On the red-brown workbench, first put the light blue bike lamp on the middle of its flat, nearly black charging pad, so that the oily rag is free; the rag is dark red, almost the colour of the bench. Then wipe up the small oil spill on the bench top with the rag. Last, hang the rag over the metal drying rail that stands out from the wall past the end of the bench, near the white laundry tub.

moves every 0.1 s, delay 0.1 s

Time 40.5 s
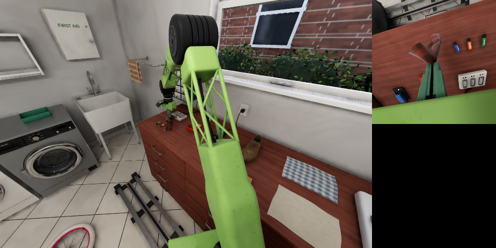C534 R467627456500600500428500569002e501501366 E490535

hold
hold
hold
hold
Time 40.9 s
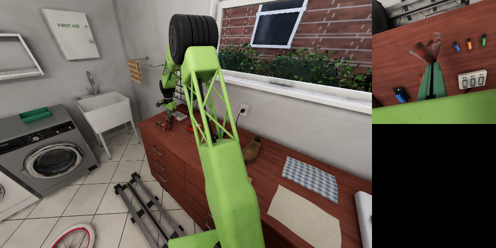C534 R467627456500600500428500569002e501501366 E490535

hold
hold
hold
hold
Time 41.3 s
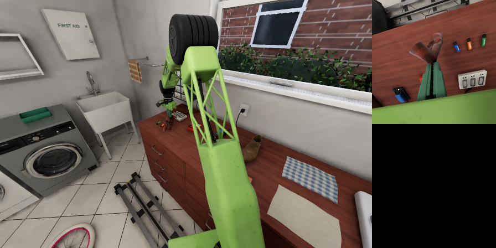C534 R467627456500600500428500569002e501501366 E490535

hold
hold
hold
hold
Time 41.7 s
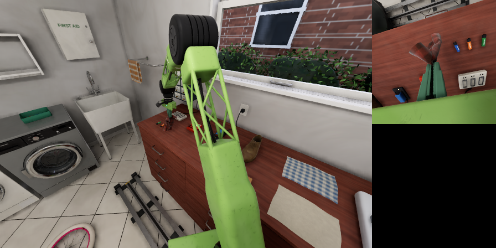C534 R467627456500600500428500569002e501501366 E490535

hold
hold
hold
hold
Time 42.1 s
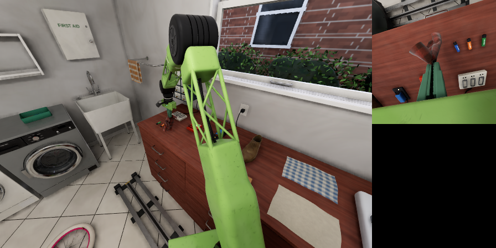C534 R467627456500600500428500569002e501501366 E490535

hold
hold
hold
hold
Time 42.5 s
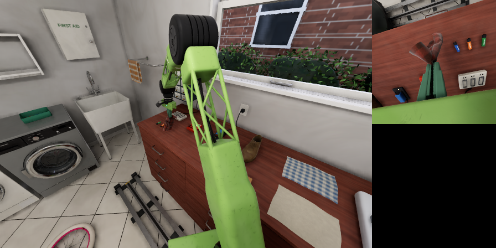C534 R467627456500600500428500569002e501501366 E490535

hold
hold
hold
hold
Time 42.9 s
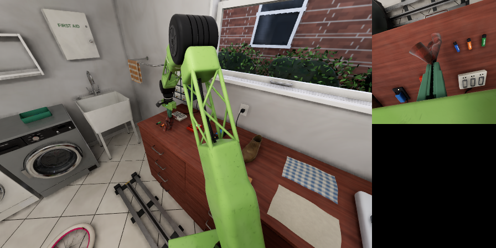C534 R467627456500600500428500569002e501501366 E490535

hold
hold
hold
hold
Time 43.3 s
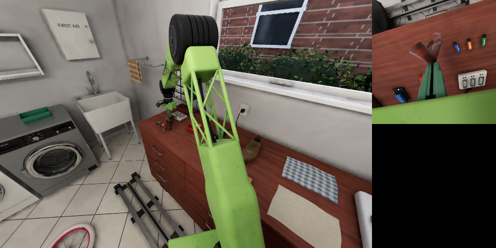C534 R467627456500600500428500569002e501501366 E490535

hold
B501500500
B503502500
B507506500
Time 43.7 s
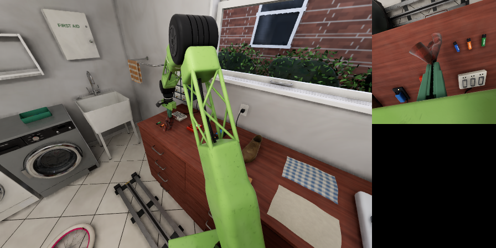C534 R467627456500600500428500569002e501501365 E490535

B512509500
B517512499
B522516499
B526520499
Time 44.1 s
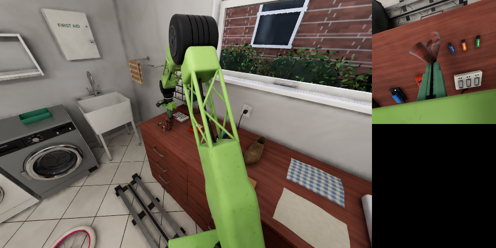C534 R467627456500600500428500569002e502501365 E490535

B530523499
B534525499
B538528498
B542531498
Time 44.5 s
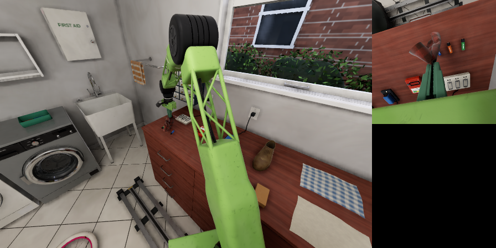C534 R467627456500600500428500569002e503501364 E490535

B545534498
B547536498
B550537498
B552539498
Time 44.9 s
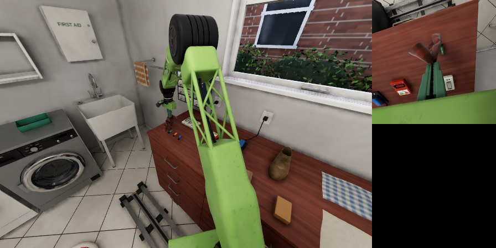C534 R467627456500600500427500569002e504501363 E490535

B554542498
B555543498
B556543498
B557543498
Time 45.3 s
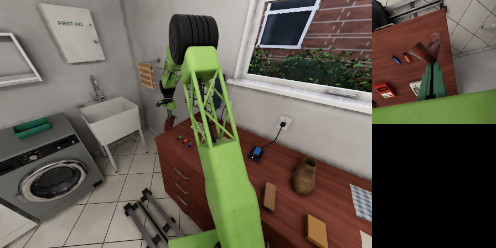C534 R467627456500600500427500569002e504501363 E490535

B558544497
B557545497
B557545498
B556543498
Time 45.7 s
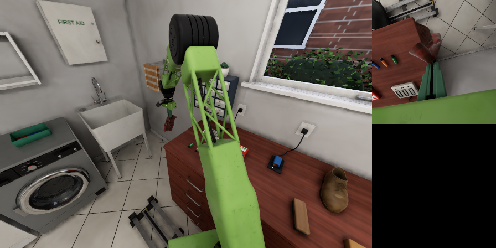C534 R467627456500600500427500569002e504501363 E490535

B554542498
B552542498
B551540498
B549538498
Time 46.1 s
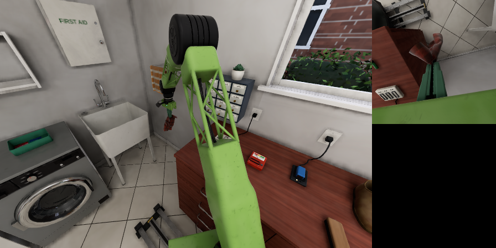C534 R467627456500600500427500569002e504501363 E490535

B546537498
B543534498
B539531498
B536529498
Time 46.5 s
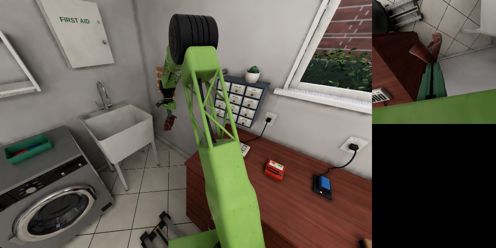C534 R467627456500600500427500569002e503501363 E490535

B532526499
B528523499
B524519499
B520516499
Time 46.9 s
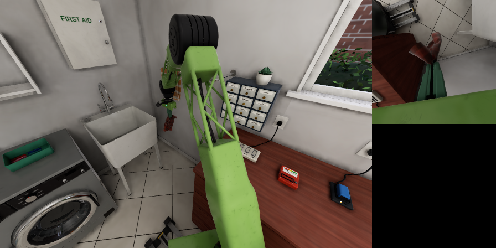C534 R467627456500600500427500569002e503501364 E490535

B515512499
B510508500
B506505500
hold
